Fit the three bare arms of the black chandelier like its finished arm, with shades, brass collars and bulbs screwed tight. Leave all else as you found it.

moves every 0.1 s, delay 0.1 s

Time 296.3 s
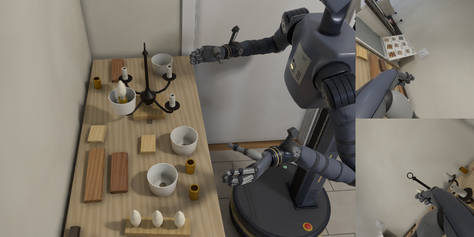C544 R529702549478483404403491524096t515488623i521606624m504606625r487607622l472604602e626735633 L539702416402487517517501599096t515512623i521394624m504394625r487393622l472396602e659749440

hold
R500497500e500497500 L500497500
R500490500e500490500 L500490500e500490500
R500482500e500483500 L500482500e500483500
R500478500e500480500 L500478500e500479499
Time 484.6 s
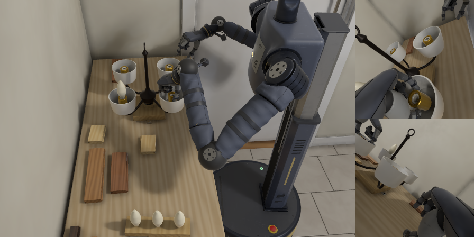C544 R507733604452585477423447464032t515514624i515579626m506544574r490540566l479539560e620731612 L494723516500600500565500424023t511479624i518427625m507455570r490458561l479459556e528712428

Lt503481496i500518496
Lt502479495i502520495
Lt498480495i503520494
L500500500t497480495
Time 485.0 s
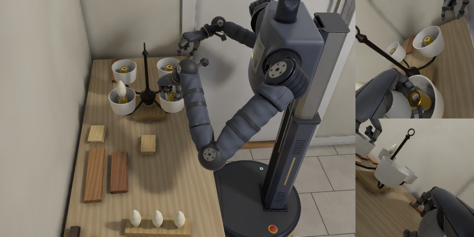C544 R507733604452585477423447464032t515514624i515579626m506544574r490540566l479539560e620731612 L494723516500600500565500424017t514476624i515431625m507455570r490458561l479459556e528712428

Lt497479495i504520494
Lt497478495i504521494
Lt498477495i504521494
Lt500476495i503522493
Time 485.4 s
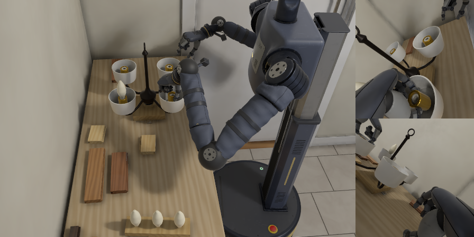C544 R507733604452585477423447464032t515514624i515579626m506544574r490540566l479539560e620731612 L494723516500600500565500424016t508474624i521432625m507455570r490458561l479459556e528712428

Lt502475496
Li498522493
Lt507477497
Lt497499500i503501500
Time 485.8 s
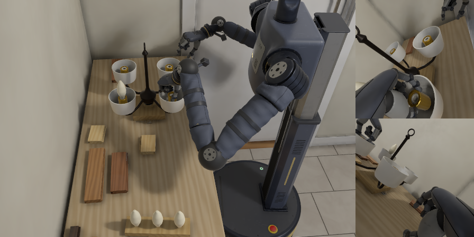C544 R507733604452585477423447464032t515514624i515579626m506544574r490540566l479539560e620731612 L495723516500600500565500424007t499469624i530438625m507455570r490458561l479459556e528712428

Lt496502500i504498500
Lt497503500i502497500
Lt503506500i496494500
Lt512509500i489491500
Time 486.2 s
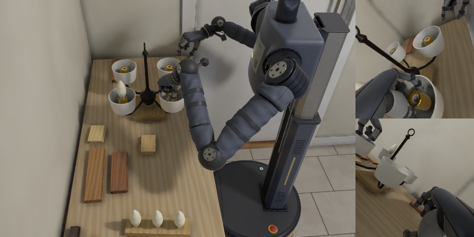C544 R507733604452585477423447464032t515514624i515579626m506544574r490540566l479539560e620731612 L494723516500600500565500424010t495471624i534436625m507455570r490458561l479459556e528712428

Lt517509500i484492500
Lt515505500i486496500
Lt509496499i492505499
Lt504485497i498515497
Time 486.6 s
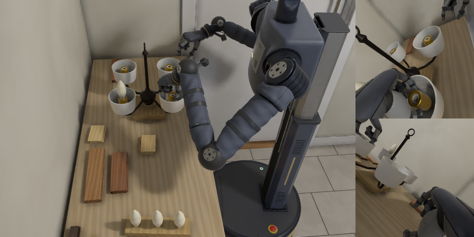C544 R507733604452585477423447464032t515514624i515579626m506544574r490540566l479539560e620731612 L494723516500600500565500424023t513479624i517428625m507455570r490458561l479459556e528712428

Lt503479495i502520495
Lt498480495i503520495
hold
Lt498480495i504520494
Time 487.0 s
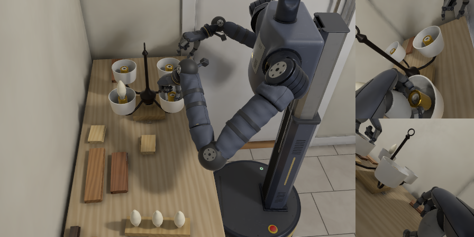C544 R507733604452585477423447464032t515514624i515579626m506544574r490540566l479539560e620731612 L494724516500600500565500424017t513475624i516432625m507455570r490458561l479459556e528712428

Lt498479495i504520494
Lt498477495i504521494
Lt500476496i503521494
Lt501476496i501522494
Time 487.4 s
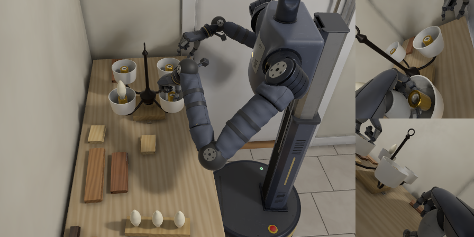C544 R507733604452585477423447464032t515514624i515579626m506544574r490540566l479539560e620731612 L494723516500600500565500424015t506474624i522433625m507455570r490458561l479459556e528712428

Lt503476496i499522493
Lt505476496
Lt497497500i503503500
Lt496501500i504499500
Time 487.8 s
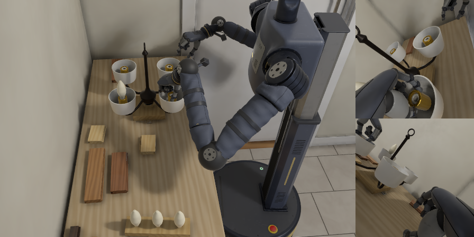C544 R507733604452585477423447464032t515514624i515579626m506544574r490540566l479539560e620731612 L494723516500600500565500424006t498468624i531438625m507455570r490458561l479459556e528712428

Lt497503500i504498500
Lt501505500i499495499
Lt509508500i492492500
Lt516509500i485491500
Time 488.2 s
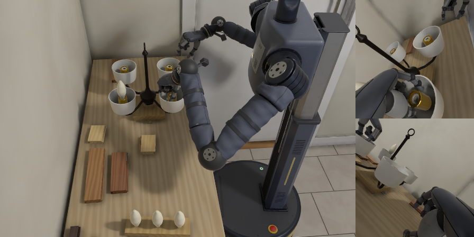C544 R507733604452585477423447464032t515514624i515579626m506544574r490540566l479539560e620731612 L494724516500600500565500424012t496472624i533434625m507455570r490458561l479459556e528712428

Lt517507500i484494500
Lt511500499i489501499
Lt505489498i496512498
Lt502480496i501520496
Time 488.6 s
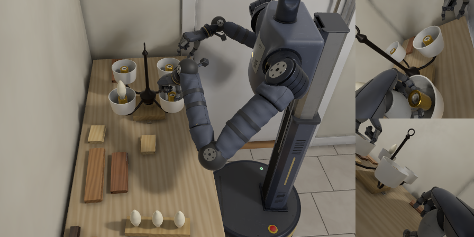C544 R507733604452585477423447464032t515514624i515579626m506544574r490540566l479539560e620731612 L494724516500600500565500424021t514478624i515429625m507455570r490458561l479459556e528712428

Lt498480495i503520495
hold
Lt497480495i504520494
Lt498479495i504520494
